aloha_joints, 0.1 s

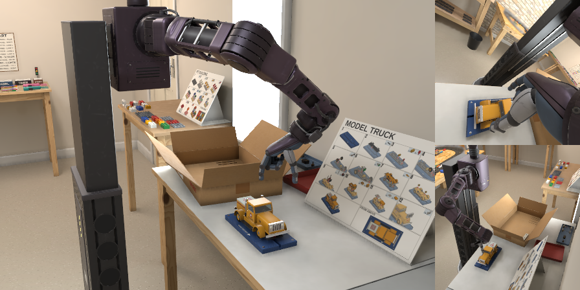R joints 90 79 -125 93 118 -80 -137, 283 -383 190, 0 0 -100, -77 64 0, 49, tips 12 -2 105, 12 81 105, 5 36 63, -8 34 56, -18 33 50. Torso joints 826. Base. Camera -269 -1260 575, 39 88 -28, 91 -41 -1
[1.562, 1.377, -2.176, 1.627, 2.051, -1.394, -2.395, 0.60, 0.012, -0.002, 0.105, 0.012, 0.081, 0.105, 0.005, 0.036, 0.063, -0.008, 0.034, 0.056, -0.018, 0.033, 0.050, 0.826, 0.000, 0.000, 0.000]

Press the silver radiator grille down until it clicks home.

[1.561, 1.378, -2.174, 1.627, 2.049, -1.395, -2.396, 0.60, 0.012, -0.002, 0.105, 0.012, 0.081, 0.106, 0.005, 0.036, 0.063, -0.009, 0.034, 0.056, -0.018, 0.033, 0.051, 0.854, 0.000, 0.000, 0.000]
